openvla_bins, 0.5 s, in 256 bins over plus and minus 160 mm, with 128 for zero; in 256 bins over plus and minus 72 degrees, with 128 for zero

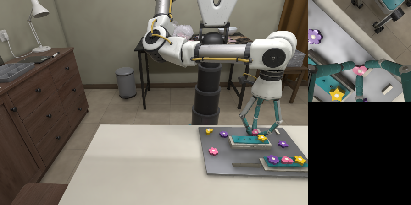R 351 100 658, 6 86 51, 99 -12 10, 23, tips 0 -18 199, 16 9 199, -16 9 199. Camera 467, -6 -85 -52

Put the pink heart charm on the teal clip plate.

125 118 119 127 118 122 12 128 127 128 129 129 128 126 129 129
